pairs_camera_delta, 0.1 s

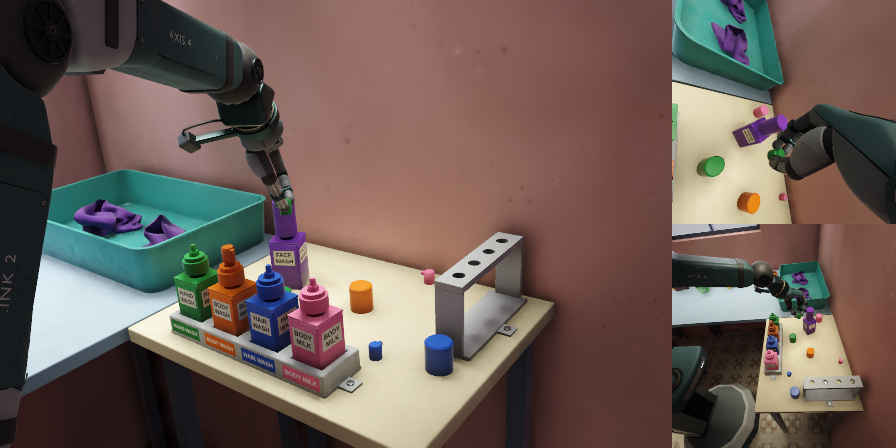R -79 -36 934, 33 88 34, -5 -35 94, 10, tips 15 35 124, 24 58 125, 6 60 125. Base. Camera 1269, -7 -93 -35

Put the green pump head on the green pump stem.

position x=-50 y=+8 z=-19 rotation rx=+0.1 ry=-2.4 rz=+0.6 grip=-10 thumb thumb_x=+2 thumb_y=+18 thumb_z=-6 index index_x=-2 index_y=-8 index_z=-3 middle middle_x=-1 middle_y=-10 middle_z=-4 | base forward=+0 left=+0 turn_left=+0.0
